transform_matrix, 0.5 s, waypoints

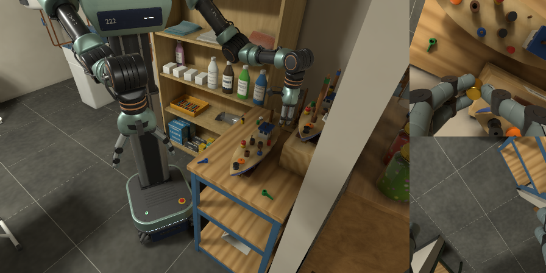R 612 -86 352, 0 0 -100, 0 100 0, 126, tips 0 -75 146, 12 74 147, -12 74 147. L 530 453 270, 0 0 -100, -82 58 0, 5, tips 0 11 144, 12 -11 146, -12 -12 146. Base. Camera 1107 -118 785, -73 30 -62, 39 92 0
right matrix: -1.000 0.000 0.000 0.612 0.000 1.000 -0.002 -0.086 0.000 -0.002 -1.000 0.352; gripper: 0.126; thumb: 0.000 -0.075 0.146; index: 0.012 0.074 0.147; middle: -0.012 0.074 0.147
left matrix: -0.579 -0.815 -0.001 0.530 -0.815 0.579 -0.001 0.453 0.001 0.000 -1.000 0.270; gripper: 0.005; thumb: 0.000 0.011 0.144; index: 0.012 -0.011 0.146; middle: -0.012 -0.012 0.146
base: 0.000 0.000 0.000

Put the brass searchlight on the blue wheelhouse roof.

right matrix: -1.000 0.000 0.000 0.615 0.000 1.000 -0.003 -0.088 0.000 -0.003 -1.000 0.351
left matrix: -0.580 -0.815 -0.001 0.533 -0.815 0.580 -0.001 0.451 0.002 0.000 -1.000 0.270; gripper: 0.000; thumb: 0.000 0.000 0.140; index: 0.012 -0.001 0.142; middle: -0.012 -0.005 0.143
base: -0.067 0.065 0.001
